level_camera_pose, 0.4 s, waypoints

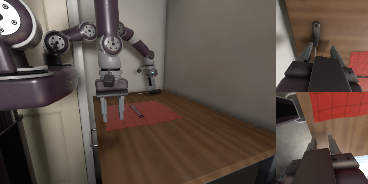R -84 182 405, 0 100 0, 95 1 32, 42. L 106 191 964, 14 99 7, 15 5 -99, 62. Base. Camera 1141, 0 24 97, 100 1 0
R479546351500600500595501532042 L526548491514599507515505401062 B500500500

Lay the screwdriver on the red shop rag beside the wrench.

L530554500515598509529505404062
